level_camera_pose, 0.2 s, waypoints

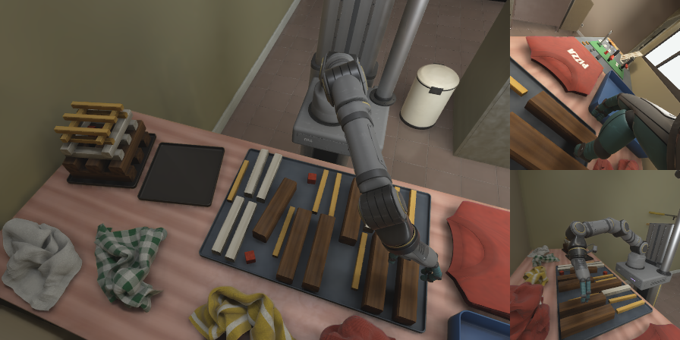R 301 667 242, 0 100 0, 90 0 -43, 53, tips 13 7 105, 18 72 106, 3 72 105. Base. Camera 790, -3 80 60, 100 3 0
R575667310500600500590500457053t500500500i500500500m500500500 B500500500

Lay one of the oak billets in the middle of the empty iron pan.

R584670311500600500594500466053i500501500
